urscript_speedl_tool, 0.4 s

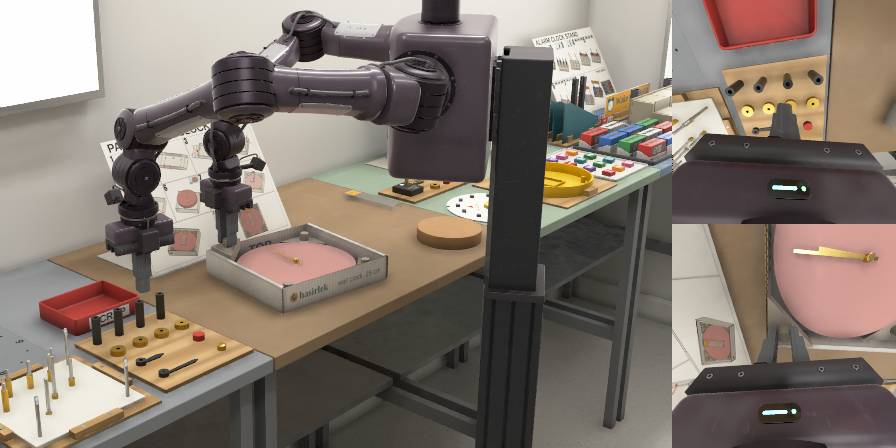R -219 722 1943, 0 100 0, 76 -1 -65, 17. L -338 700 1641, 0 100 0, 81 0 59, 0. Base. Camera 802, 0 33 94, 100 -1 0

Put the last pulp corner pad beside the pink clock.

speedl(in_tool([0.001, 0.000, 0.060, 0.00, 0.00, 0.00]), a=5) # right
rq_move(255) # right
speedl(in_tool([0.000, 0.000, 0.000, 0.00, 0.00, 0.00]), a=5) # left
rq_move(255) # left
set_base([0.000, 0.000, 0.000])
